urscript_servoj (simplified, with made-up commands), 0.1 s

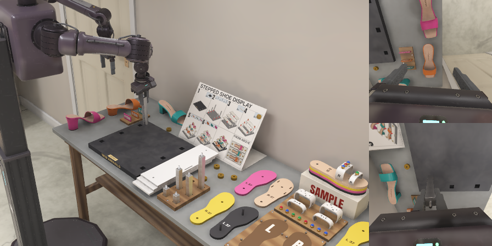R joints 81 29 -104 89 -60 -8 48, 511 -77 211, 11 15 -98, -98 -16 -13, 19. L joints 105 48 -125 97 -65 6 137, 493 279 269, 0 0 -100, 0 100 0, 110. Torso joints 929. Base. Camera -384 -1735 1106, 50 73 -48, 83 -56 1
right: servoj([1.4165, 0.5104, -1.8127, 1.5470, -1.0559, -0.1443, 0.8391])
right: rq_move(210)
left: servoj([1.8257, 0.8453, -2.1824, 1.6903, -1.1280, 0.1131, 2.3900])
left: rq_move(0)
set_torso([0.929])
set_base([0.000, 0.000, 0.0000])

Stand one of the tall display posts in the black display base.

right: servoj([1.4094, 0.3811, -1.8156, 1.4750, -1.0391, -0.1553, 0.8973])
right: rq_move(254)
left: servoj([1.8270, 0.8463, -2.1821, 1.6912, -1.1288, 0.1139, 2.3897])
set_base([0.000, 0.000, 0.0002])
